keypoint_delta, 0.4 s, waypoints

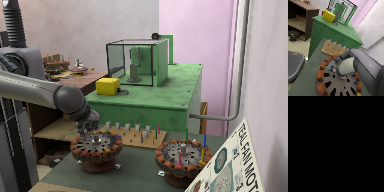R -202 350 722, -28 93 22, 55 -4 83, 0, tips 13 30 104, 13 49 105, 5 37 59, -8 34 53. Base. Camera 449, -1 31 95, 100 3 0

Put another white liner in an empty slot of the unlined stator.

R501504500504500504499500496t500503499i500497499m500500501r500500500 B500500500
